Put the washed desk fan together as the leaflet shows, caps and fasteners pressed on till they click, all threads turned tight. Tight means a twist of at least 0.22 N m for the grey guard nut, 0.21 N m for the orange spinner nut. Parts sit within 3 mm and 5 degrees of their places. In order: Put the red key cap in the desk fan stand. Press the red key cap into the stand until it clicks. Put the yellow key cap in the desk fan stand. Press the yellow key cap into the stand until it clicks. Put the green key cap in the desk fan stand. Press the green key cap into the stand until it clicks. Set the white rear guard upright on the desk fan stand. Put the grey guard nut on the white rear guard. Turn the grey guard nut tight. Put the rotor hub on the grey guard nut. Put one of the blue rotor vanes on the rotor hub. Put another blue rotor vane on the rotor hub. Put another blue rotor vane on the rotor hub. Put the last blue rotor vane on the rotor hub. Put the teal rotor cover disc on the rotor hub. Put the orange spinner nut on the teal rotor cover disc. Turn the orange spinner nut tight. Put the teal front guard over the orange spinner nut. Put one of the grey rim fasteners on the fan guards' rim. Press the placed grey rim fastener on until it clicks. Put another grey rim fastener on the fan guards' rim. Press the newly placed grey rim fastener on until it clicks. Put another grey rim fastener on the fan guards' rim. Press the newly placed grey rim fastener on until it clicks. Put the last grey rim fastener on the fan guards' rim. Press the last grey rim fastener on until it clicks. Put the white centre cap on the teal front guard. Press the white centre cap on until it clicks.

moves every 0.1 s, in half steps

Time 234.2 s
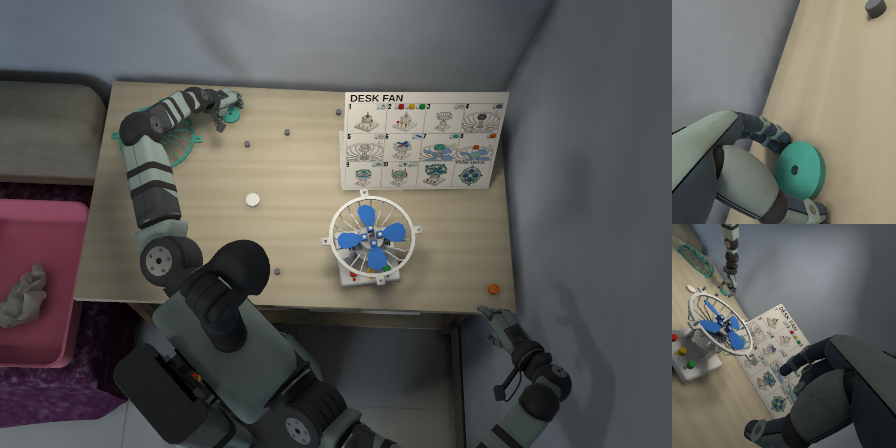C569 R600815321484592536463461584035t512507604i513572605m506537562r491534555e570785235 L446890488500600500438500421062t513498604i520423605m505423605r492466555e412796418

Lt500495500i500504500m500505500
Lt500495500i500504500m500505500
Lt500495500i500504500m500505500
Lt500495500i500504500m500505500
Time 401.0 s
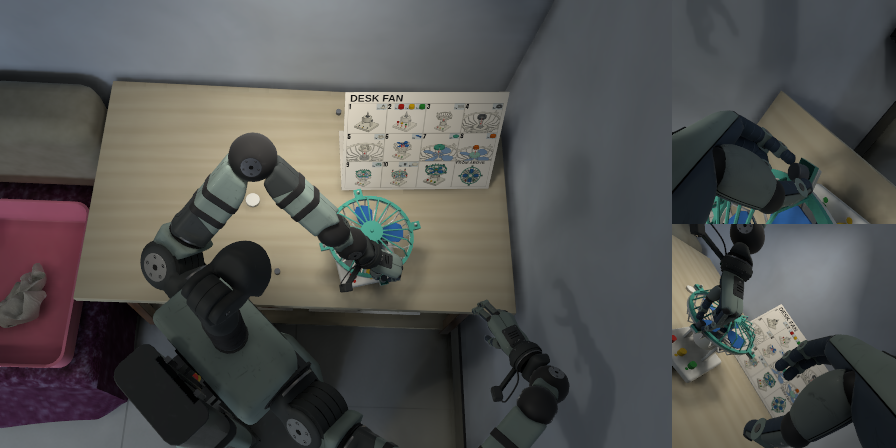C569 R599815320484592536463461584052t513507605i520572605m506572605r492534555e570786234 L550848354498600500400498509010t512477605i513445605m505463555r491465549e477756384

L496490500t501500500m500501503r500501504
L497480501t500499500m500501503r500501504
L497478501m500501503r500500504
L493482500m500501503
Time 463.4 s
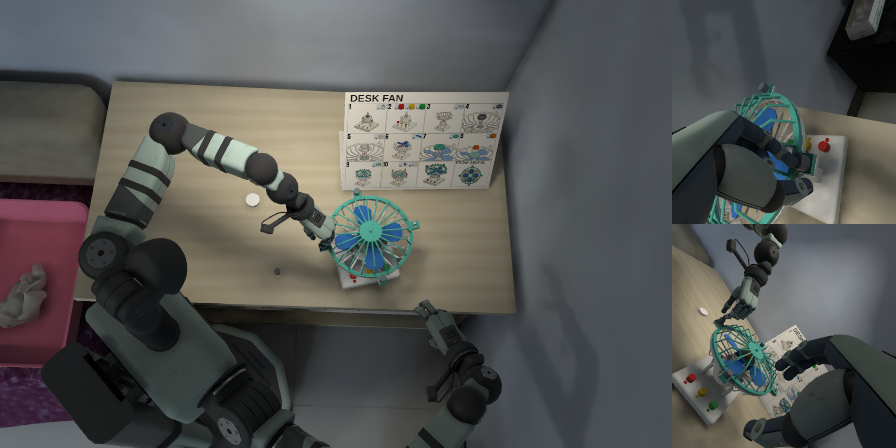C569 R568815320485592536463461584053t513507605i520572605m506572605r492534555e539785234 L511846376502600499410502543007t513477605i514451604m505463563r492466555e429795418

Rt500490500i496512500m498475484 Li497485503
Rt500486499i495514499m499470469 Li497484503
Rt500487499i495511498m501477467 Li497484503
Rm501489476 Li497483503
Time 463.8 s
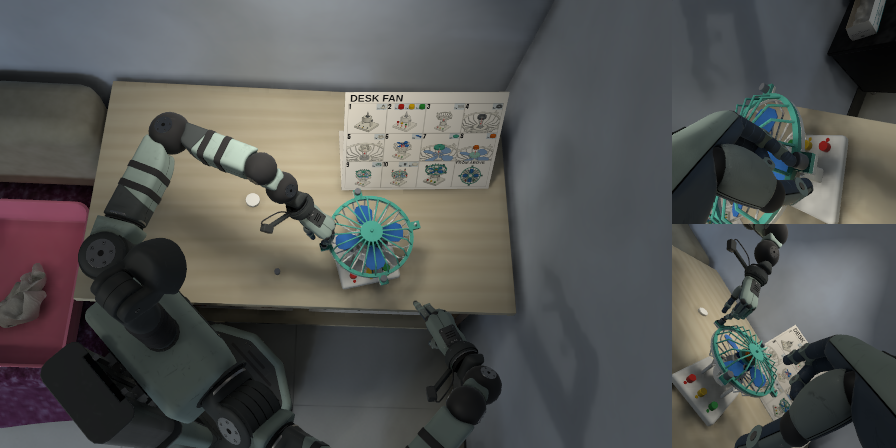C569 R568815320485592536463461584057t513495604i516586605m504543582r492534555e539785234 L511846377502600499410502543008t513477605i513449604m505463563r492466555e429795418

Rm501496489
Ri499500500m500498494 Li498484502
Rm500500496
R488506509t500507501i500497501 L494516501t500502500i498482501
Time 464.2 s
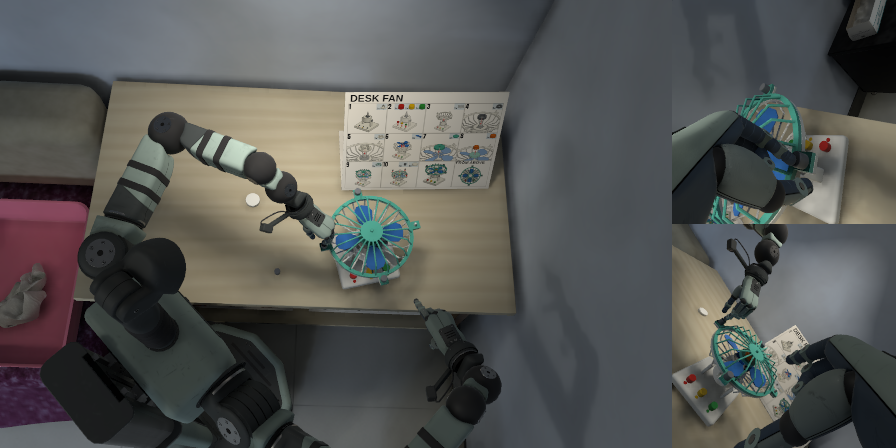C569 R568815320485592536463461584060t513490603i513589604m505536564r492534555e539785234 L511846377502600499410503543009t513477605i513446605m505463563r492466555e428795418

R464516525497498498500t500511501i500494501 L494496501t500505500i498477500
R438530539494494499500t500513501i500491501 L490478508t500509500i499474499e498488499
R417536550492492498500t500512500i500490500 L478460520498500499500t500511500i500479497
R403540555491492495500t500511500i500490500 L454452540497500493500t500511500i501498499
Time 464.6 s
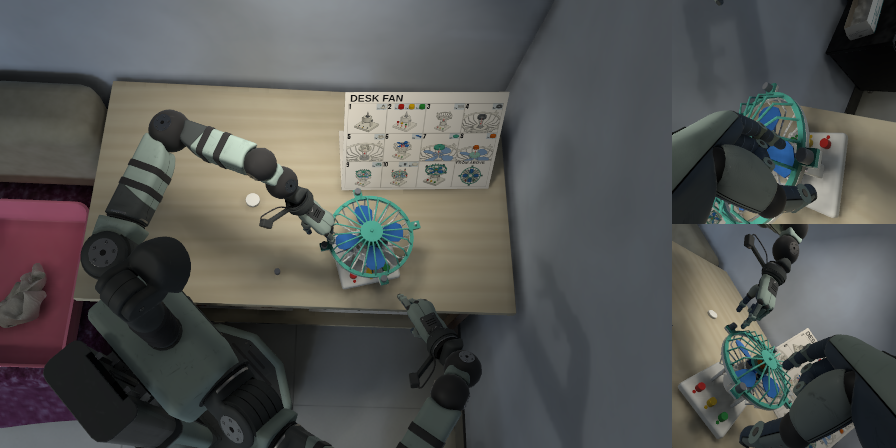C569 R558821327484593532460464585042t513503605i513579605m505537563r492534555e539787234 L509842379500600499410501543030t513485605i511421605m505463563r492466555e426793418

R394542557490492494500t500511500i500490500 L431450563497498489500t500509500i501506501
R395546560490490494500t500506500i500489500 L419454577496498488500i501509501
R402550560490490494500t500504500i500494500 L418458583492500486500e384516513
R405552559490490494500i500495500 L417462585492500486500
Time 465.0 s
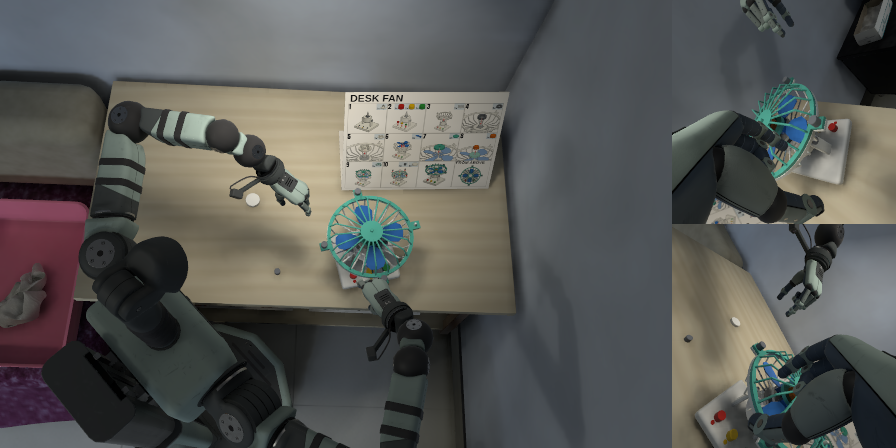C569 R536831340487596523453473584026t513513605i513567605m505537563r492534555e542783241 L494832394510599495410511542035t513493605i513427605m505463563r492466555e404793422

R406554557490488494500t500502500i500496500 L416464587493500484500
R407554555490488494500t500499500i500499500 L415462584492498483500
R407556555488488493500t500508499i500491499m500500499r500500499 L415464584492498483500
R407558555488490493500t500501500i500499500m501500500r500500501e513482623 L415466584493500484500
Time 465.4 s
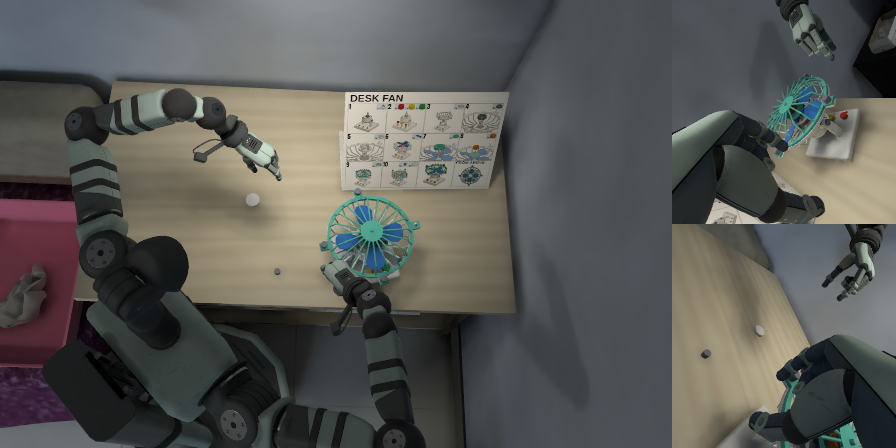C569 R517842352491599514445483582022t513515604i513563605m505537562r492534555e546775260 L477824412522597490412524540035t513493605i513428605m505463563r492466555e381796419

R410562555491490492500t500506499i500495499m500500499r499500500 L414468586493500484500
R414566552491490492500t500499500i500502500m500500501r500500501 L418468583495498485500
R415570551491490492500 L420470580494498487500
R419572547493490493500 L430474567495500490500
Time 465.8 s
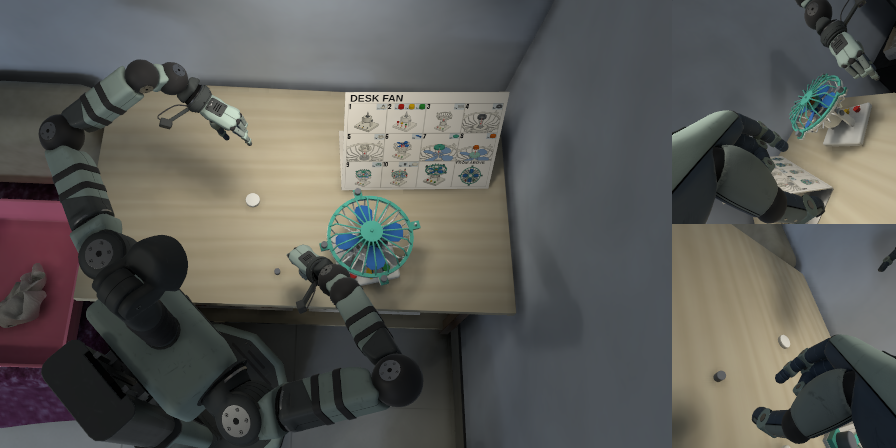C569 R498856363496600505438493578018t513518604i513561605m505537563r492534556e545774289 L460818430533593486415536538035t513493605i513428605m505463563r492466555e370796414

R430574541494492494500 L447480552497500493500
R445570532496494495500 L469486530
R464558520498496496500 L489492510
R480544509498496499500e490536539 L499496497
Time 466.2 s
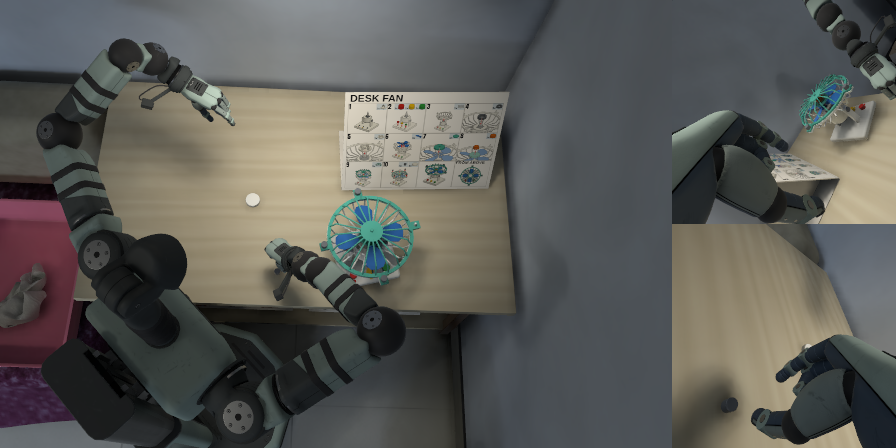C569 R486871371499600501434499575020t513517604i513562605m505537563r492534556e539781309 L452815438536592484416539538035t513493605i513428605m505463563r492466555e370795414

R492530502498498499500e496528521
R497518498 L500498496500500500500
R498512499
hold
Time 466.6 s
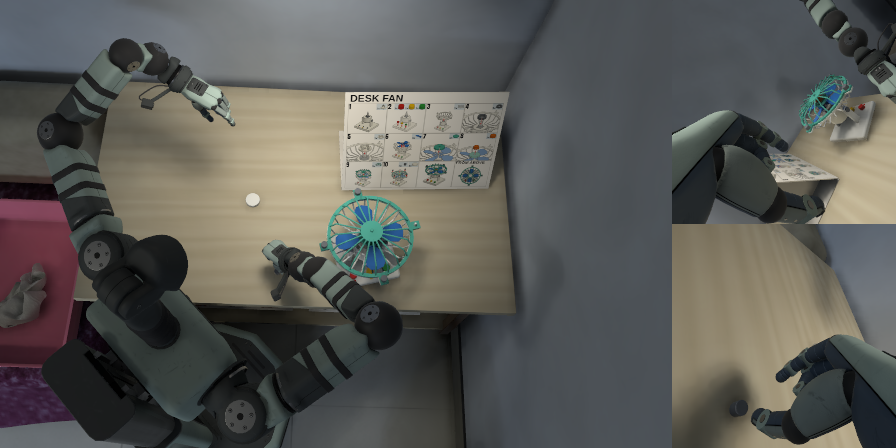C569 R485876372500600500434500575020t513517604i513562605m505537563r492534556e539785312 L452815438536592484416539538035t513493605i513428605m505463563r492466555e370795414

R499502497
hold
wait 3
R501500498
L501498494
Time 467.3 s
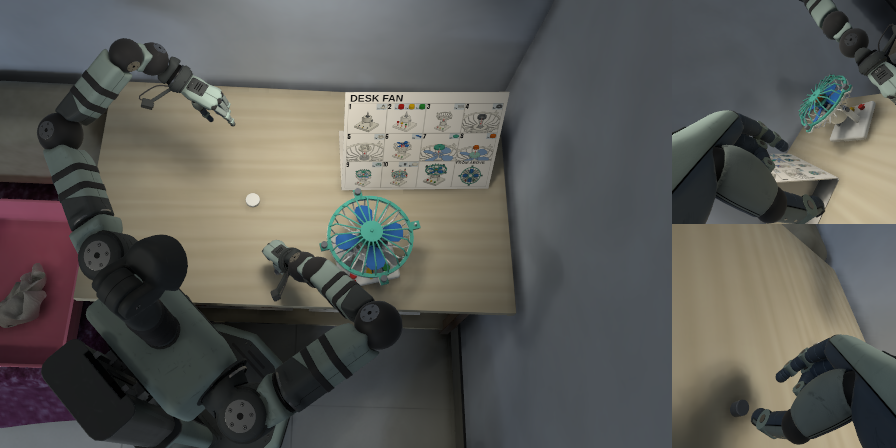C569 R485877372500600500434500575020t513517604i513562605m505537563r492534556e539786312 L452815438536592484416539538035t513493605i513428605m505463563r492466555e370795414

R501500498 L502498492
R501498498
hold
hold
R503522495
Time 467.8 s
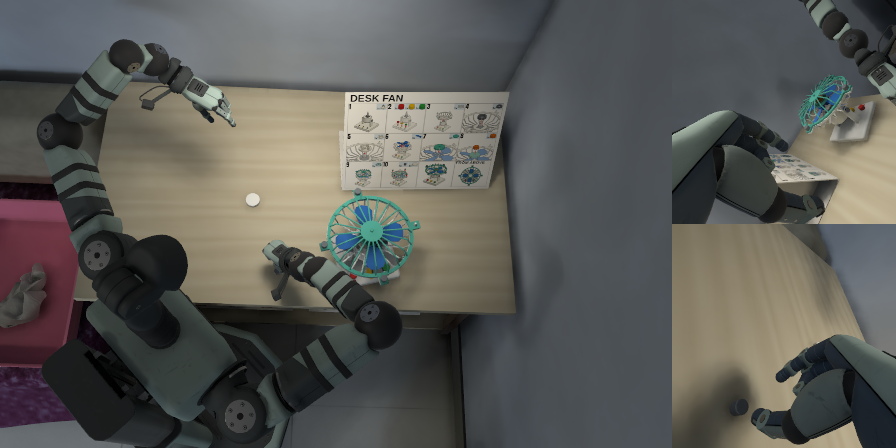C569 R485877372500600500434500575020t513517604i513562605m505537563r492534556e539786312 L452815437536592484416539538035t513493605i513428605m505463563r492466555e370795414

R505544491
R504550493
R502542497t500501500
R500532496t500505500i500497500
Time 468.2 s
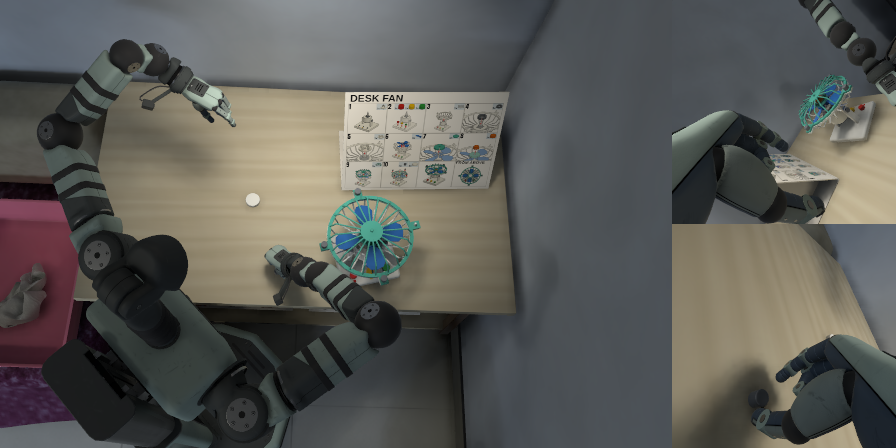C569 R486886371500600500434500575019t513517604i513562605m505537563r492534556e539792313 L452815437536592484416539538035t513493605i513428605m505463563r492466555e370795414

R499520497
R499510497
Rt500503500i500497500
Rt500503500
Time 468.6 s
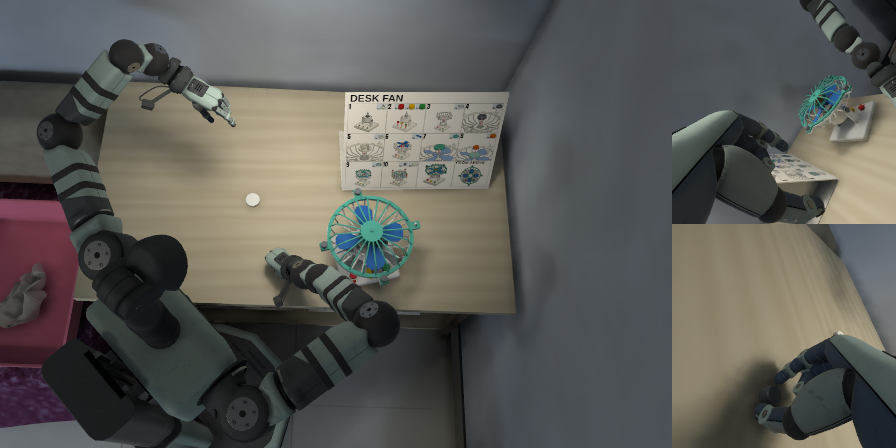C569 R486889371500600500434500575012t513522604i513558605m505537563r492534556e539794314 L452815437536592484416539538035t513493605i513428605m505463563r492466555e370795414

Rt500503500i500497500
Rt500503500i500497500
Rt500503500
Rt500503500i500497500
Rt500503500i500497500
Rt500503500i500497500
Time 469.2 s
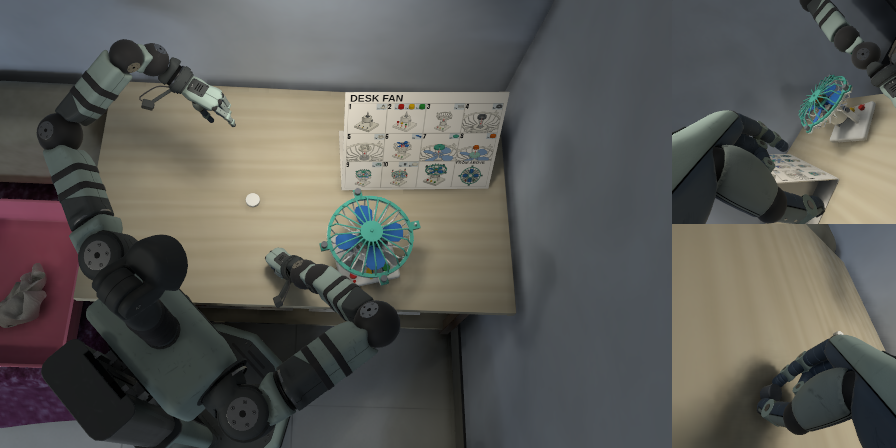C569 R486889371500600500434500575005t513527604i513554605m505537563r492534556e539794314 L452815437536592484416539538035t513493605i513428605m505463563r492466555e370795414

Rt499500500i499500500
Rt500503499i500497499m500500499r500500499
Rt500505498i500495498m500500497r500500497
R501494498t501506498
R501470498i501495499m500500497
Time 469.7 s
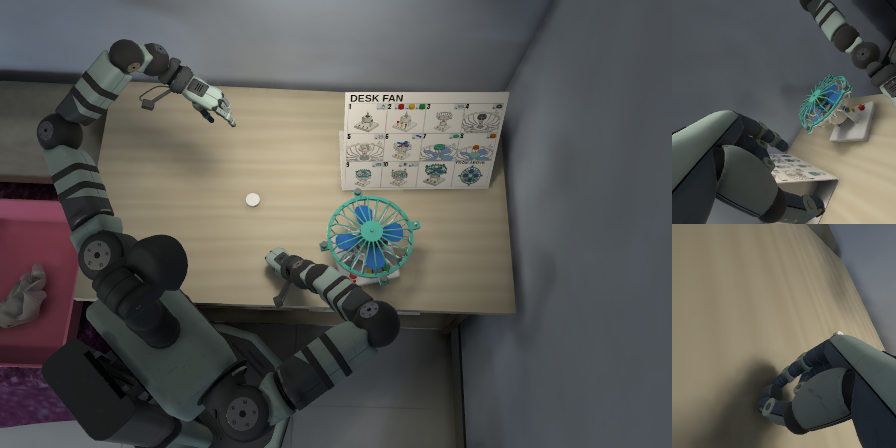C569 R486889371500600500434500575004t513528604i513553604m505537561r492534554e539794314 L452815437536592484416539538035t513493605i513428605m505463563r492466555e370795414

R501440498m500500497r500500498
R507408500500506500500t500505499r500500498e503438472
R514386499500512500500m500500497r500500498e502424459
R527378502500516500500e498418450
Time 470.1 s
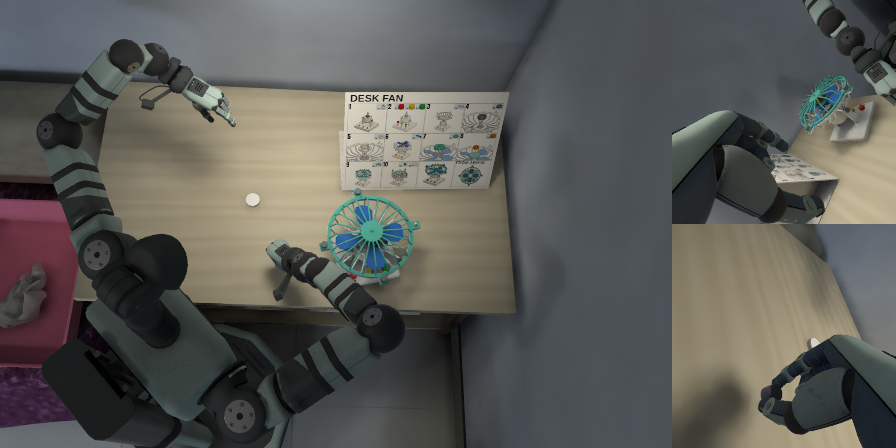C569 R487871371500600500437500578004t513528604i513553605m505537557r492534551e540782308 L452815437536592484416539538035t513493605i513428605m505463563r492466555e370795414

R541380506500518500500m500500498r500501498e494424445 L500500496
R559386511498520499500e495436443
R576396514498522499500
R590410518500522500500
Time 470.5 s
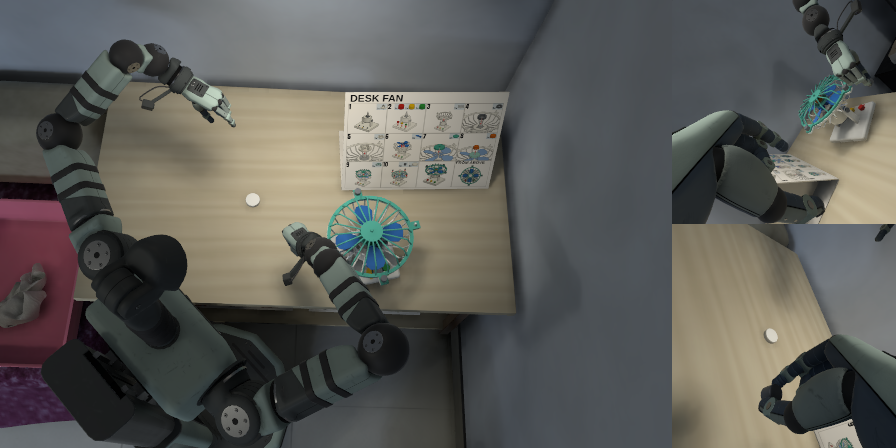C569 R497849373500600500447500585004t513528604i513553605m506537556r492535550e539767296 L452815437536592484416539538035t513493605i513428605m505463563r492466555e370795414

R601424520500524500500
R611440522500524500500
R619454524500524500500
R622470526500522500500
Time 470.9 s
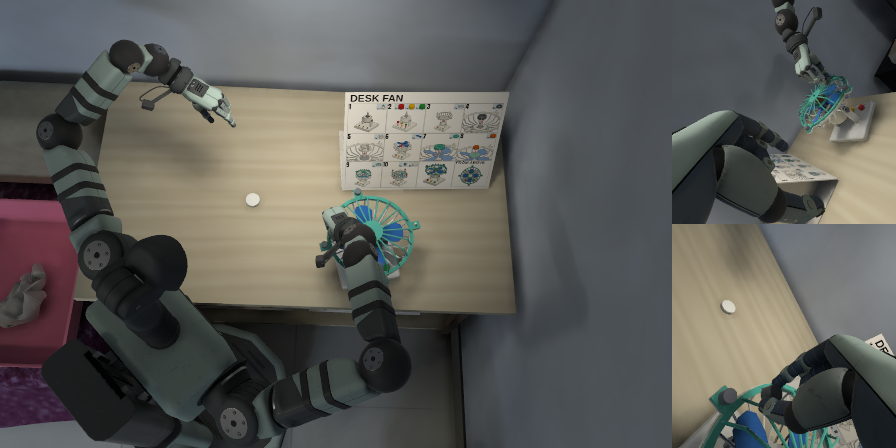C569 R522833379499600500464500593004t513528604i513553605m506537556r492535550e539764289 L452815437536592484416539538035t513493605i513428605m505463563r492466555e370795414

R625484526500522500500
R625496526500522500500
R625506526501522498500e507534537
R622520523501520498500
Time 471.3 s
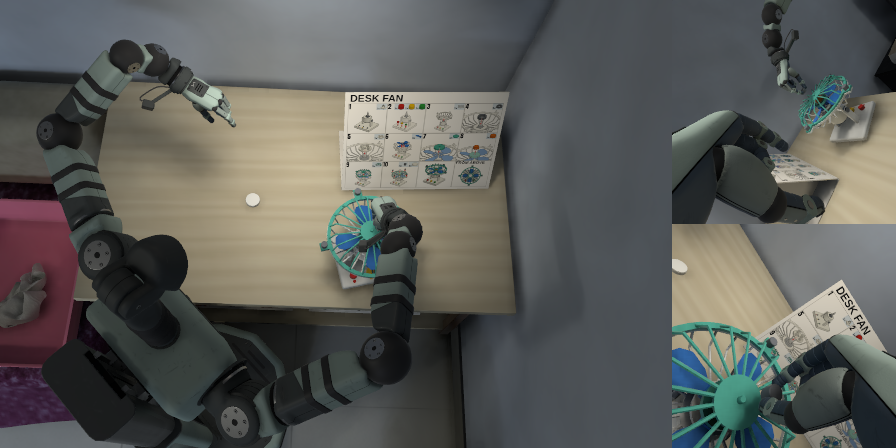C569 R549832385499600500480500598004t513528604i513553605m506537556r492535550e540768294 L452815437536592484416539538035t513493605i513428605m505463563r492466555e370795414

R614532521500516500500
R593536517501512498500
R565536512501510498500
R537530504501508498500
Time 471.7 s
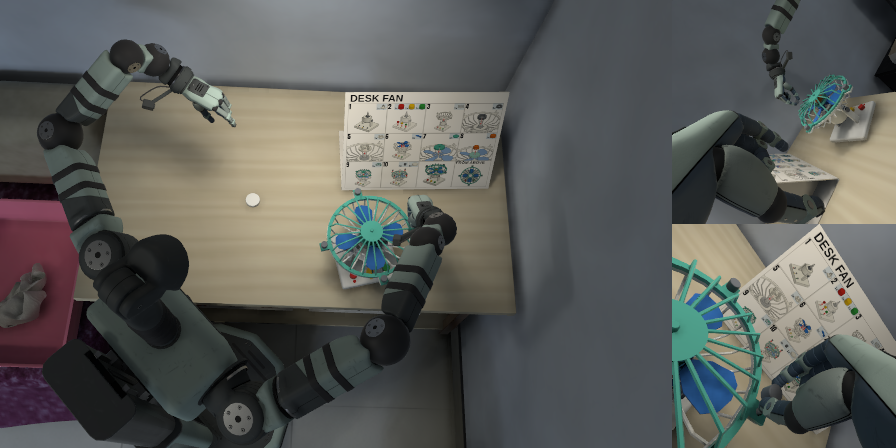C569 R569840389499600499489500599004t513528604i513553605m506537556r492535550e540777304 L452815438535592484416539538035t513493605i513428605m505463563r492466555e370795414

R518522502
R508516498
R502510497
R500506496500502500500
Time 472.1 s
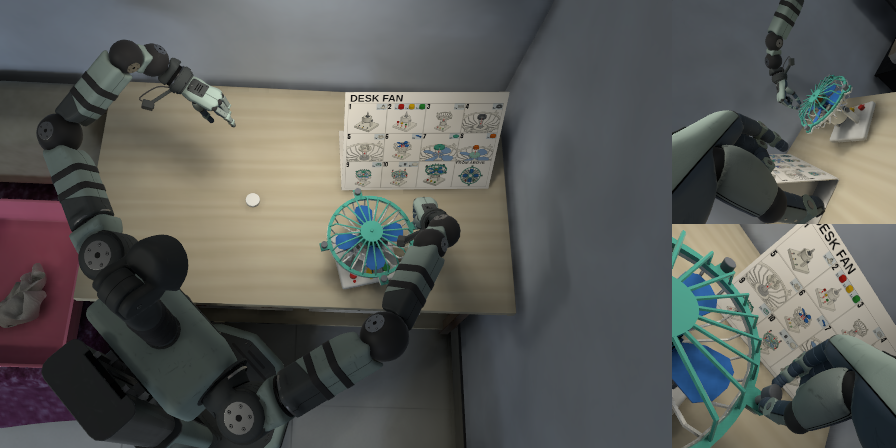C569 R572843390500600500491500600004t513528604i513553605m506537556r492535550e541780305 L452815437536592484416539538035t513493605i513428605m505463563r492466555e370795414

hold
hold
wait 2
R501500498501500498500
R504502498504500498500t502505499r500501499
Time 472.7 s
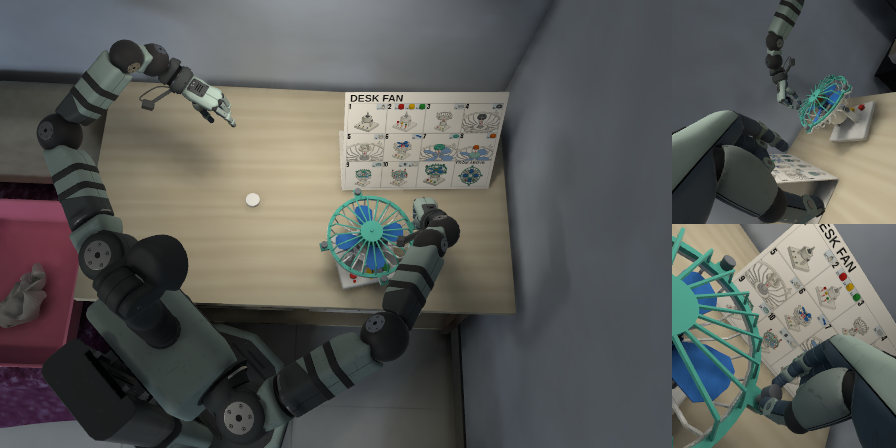C569 R572844390500600500492500600004t513528604i513553605m506537556r492535550e541780305 L452815437536592484416539538035t513493605i513428605m505463563r492466555e370795414

hold
R502502497
hold
R499502497
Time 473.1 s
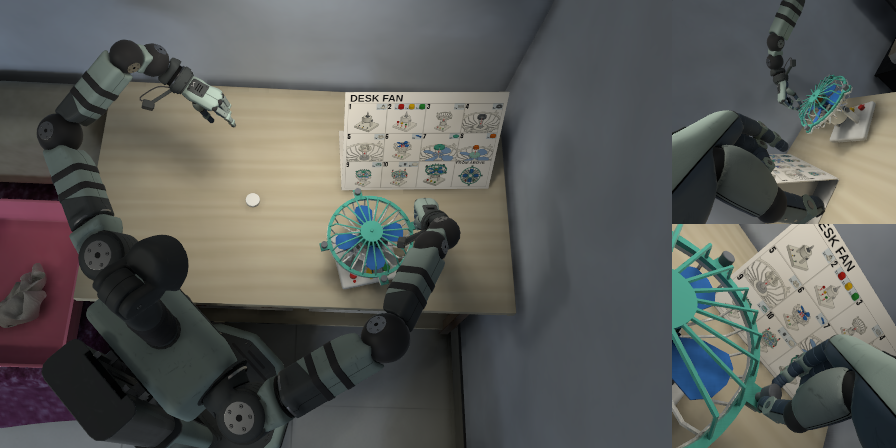C569 R573845390501600501492499600004t514528604i513553605m506537556r492536549e541781305 L452815437536592484416539538035t513493605i513428605m505463563r492466555e370795414

R498506496
R498512496
R499510497
R500508496
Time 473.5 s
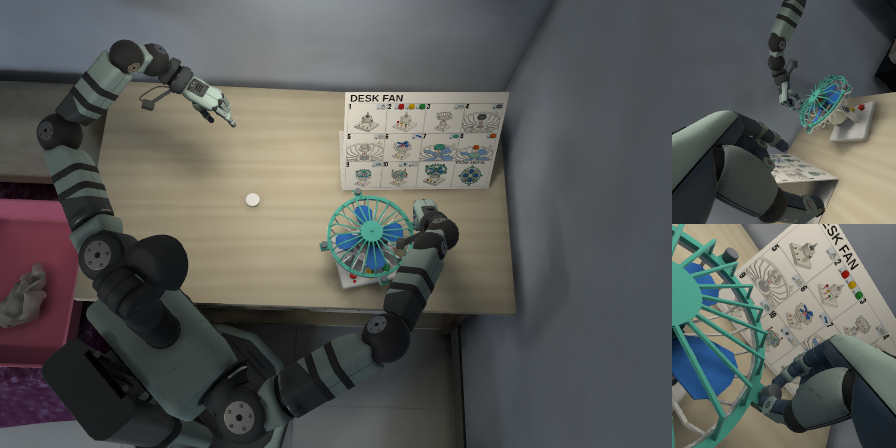C569 R572846390501600501492499600004t514528604i513553605m506537556r492536549e541782305 L452815437536592484416539538035t513493605i513428605m505463563r492466555e370795414

hold
hold
R499498497t499505499
hold
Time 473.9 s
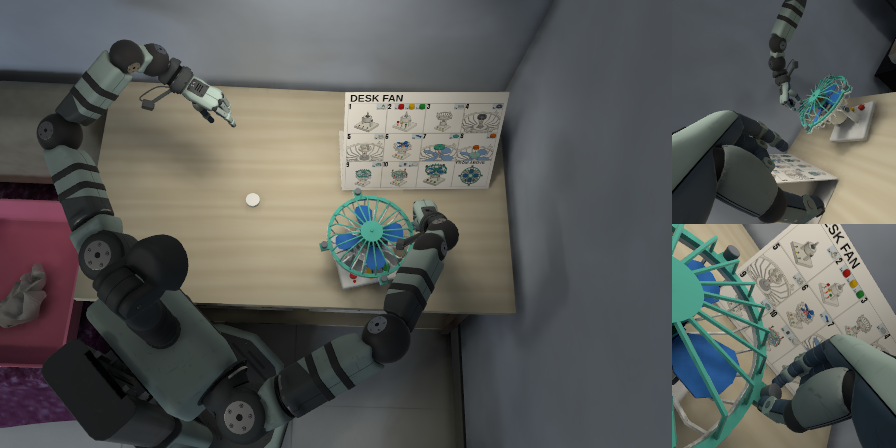C569 R572847390501600501492499600004t514528604i513553605m506537556r492536549e542782305 L452815437536592484416539538035t513493605i513428605m505463563r492466555e370795414

Rt499504499i500496499
Rt500501500i500499500
Rt501500500i500501500
Rt501499500
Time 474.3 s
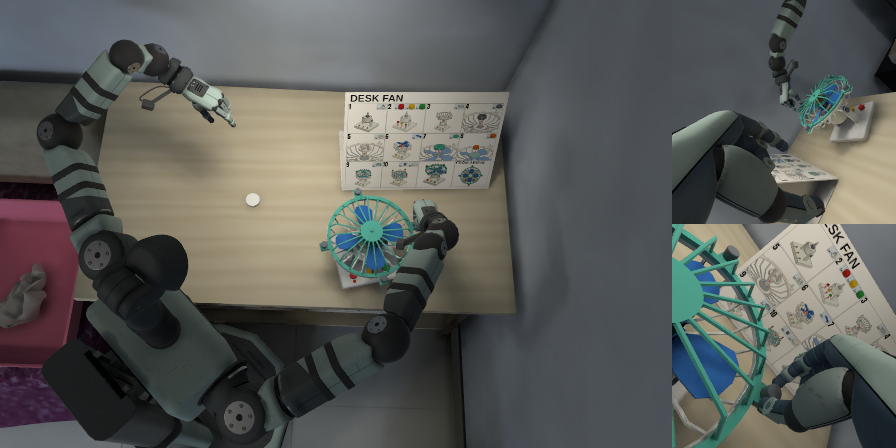C569 R572847390501600501492499600005t513528605i513554605m506537556r492536549e542782305 L452815437536592484416539538035t513493605i513428605m505463563r492466555e370795414

Ri500501500
Rt500499500i500501500
R499498497
R499488497
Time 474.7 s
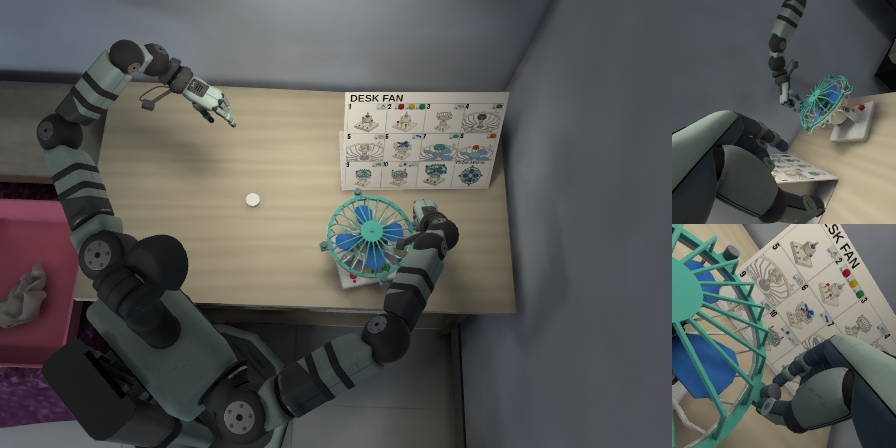C569 R572847390501600501492499600007t514527605i513555605m506537556r492536549e541782305 L452815437536592484416539538035t513493605i513428605m505463563r492466555e370795414

R499480497t500497500m500500502r500499502
R499478494i500499500m500499503r500499504
R500482493t499498500m500498503r500499505
R501490487t499499500i499500500m500499503r500499504
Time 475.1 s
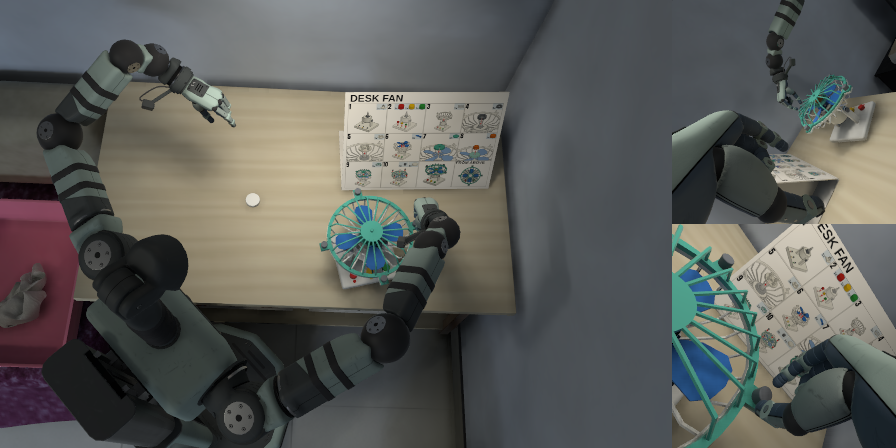C569 R572843390501600501492499600009t514524605i513555605m506536558r492535552e541780304 L452815437536592484416539538035t513493605i513428605m505463563r492466555e370795414

R501496479r500499503
R500502477m500500502
R500502481
R500502488m500501501
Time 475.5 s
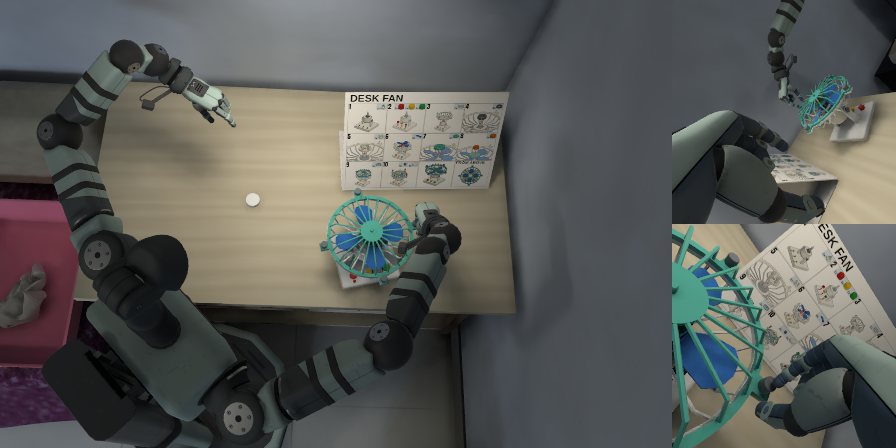C569 R573844386501600501492499600009t513524605i512555605m506535560r492534555e542779301 L452815437536592484416539538035t513493605i513428605m505463563r492466555e370795414

Rm500501501
hold
Rm500501501
hold
R500502496
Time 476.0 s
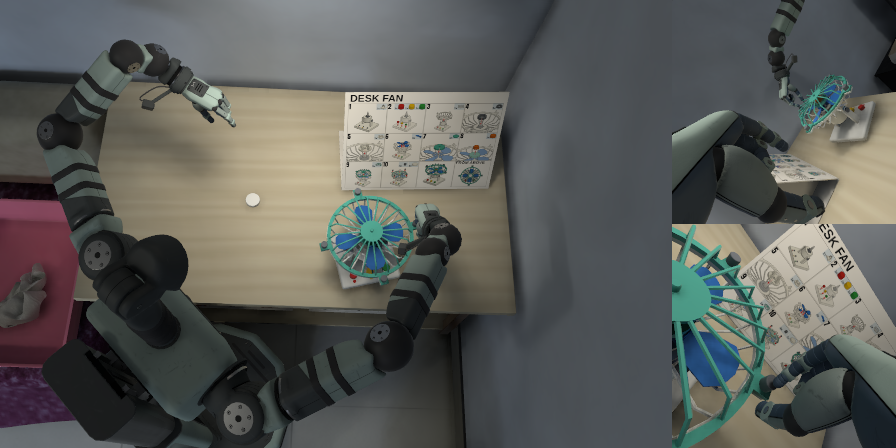C569 R573844386501600501492499600009t513524605i512555605m506536562r492534555e542779301 L452815437536592484416539538035t513493605i513428605m505463563r492466555e370795414

R500508496
R499514497
R498518496
R499524494
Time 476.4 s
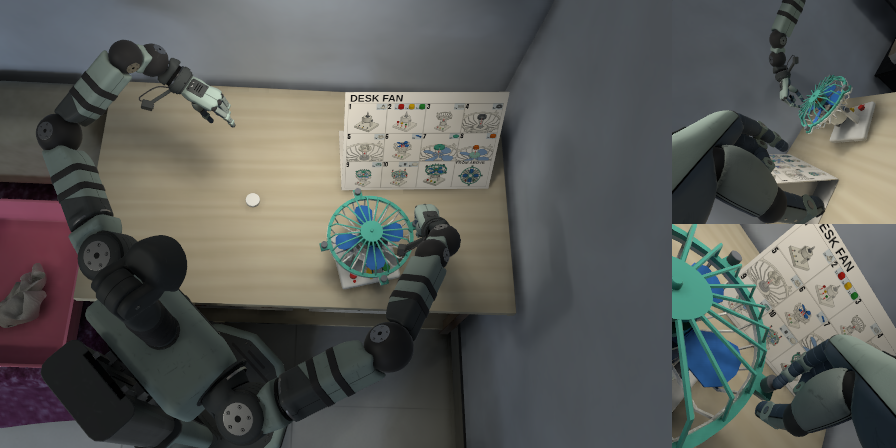C569 R573845386501600502492498600008t513524605i513553604m506537562r492534555e543780301 L452815437536592484416539538035t513493605i513428605m505463563r492466555e370795414

R501528494i500502501
R501526494
Ri500505502
Ri499506502
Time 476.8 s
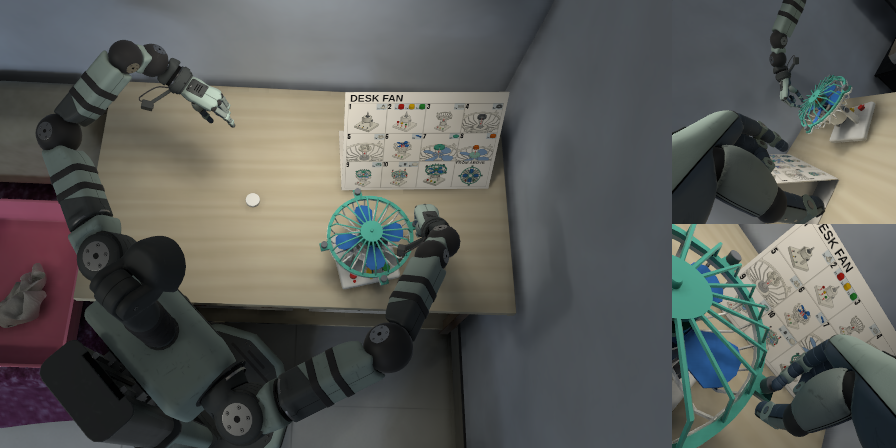C569 R573845386501600503492497600007t513524605i513551604m506537562r492534555e543780301 L452815437536592484416539538035t513493605i513428605m505463563r492466555e370795414

Ri499507502
Ri499508503
Ri499509503
R501528491i499510503
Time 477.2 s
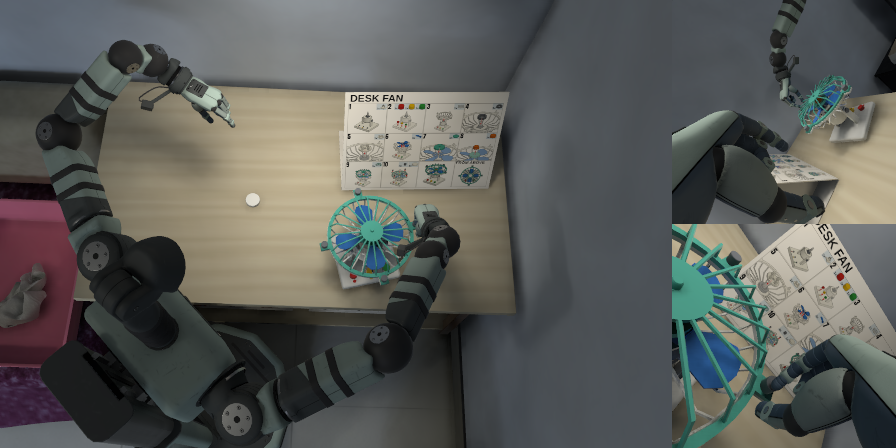C569 R573845386501600503492497600008t513524605i513552605m506537562r492534555e543780301 L452815437536592484416539538035t513493605i513428605m505463563r492466555e370795414

R500534493i499510502
R500536493i499511502
hold
Ri499512502
